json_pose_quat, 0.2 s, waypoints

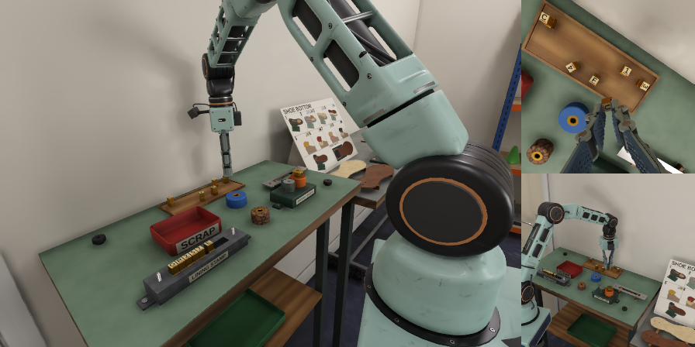R 518 -270 79, 0 0 -100, 54 -84 0, 12. Base. Camera 92 330 343, 44 -82 -36, -89 -45 -5
{"arm": {"position": [0.518, -0.270, 0.079], "rotation": [0.001, 0.959, 0.282, 0.000], "gripper": 0.012}, "base": [0.000, 0.000, 0.000]}

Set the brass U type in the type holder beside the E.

{"arm": {"position": [0.495, -0.228, 0.103], "rotation": [0.000, 0.940, 0.340, -0.001], "gripper": 0.000}}
